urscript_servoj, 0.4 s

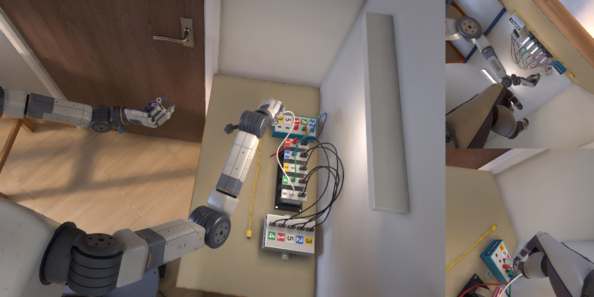R joints 33 34 -3 73 17 -60 -30, 677 -532 959, 15 -55 -82, 97 23 2, 0, tips 16 43 124, 17 52 125, 6 45 62, -10 43 56, -22 42 51. L joints 72 13 -112 77 -99 -35 84, 606 -164 1014, 85 -52 12, 52 85 -4, 10, tips 15 -29 124, 15 -65 125, 7 -43 74, -10 -40 66, -21 -40 59. Torso joints 770. Base. Camera 68 -459 2000, 40 7 -91, 26 -96 4
servoj([0.5841, 0.5868, -0.0533, 1.2794, 0.2914, -1.0427, -0.5289]) # right
rq_move(255) # right
set_thumb([0.016, 0.043, 0.124]) # right
set_index([0.017, 0.052, 0.125]) # right
set_middle([0.006, 0.045, 0.062]) # right
set_ring([-0.010, 0.043, 0.056]) # right
set_little([-0.022, 0.042, 0.051]) # right
servoj([1.2562, 0.2280, -1.9569, 1.3494, -1.7268, -0.6176, 1.4622]) # left
rq_move(228) # left
set_thumb([0.015, -0.029, 0.124]) # left
set_index([0.015, -0.065, 0.125]) # left
set_middle([0.007, -0.043, 0.074]) # left
set_ring([-0.010, -0.040, 0.066]) # left
set_little([-0.021, -0.040, 0.059]) # left
set_torso([0.770])
set_base([0.000, 0.000, 0.0000])

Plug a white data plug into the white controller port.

servoj([0.7273, 0.5295, -0.0912, 0.9155, 0.0915, -0.7622, -0.4578]) # right
set_thumb([0.016, 0.057, 0.119]) # right
set_index([0.020, 0.039, 0.120]) # right
set_ring([-0.011, 0.042, 0.056]) # right
set_little([-0.021, 0.041, 0.052]) # right
set_index([0.015, -0.066, 0.125]) # left
set_ring([-0.010, -0.040, 0.065]) # left
set_base([0.000, 0.000, -0.0003])
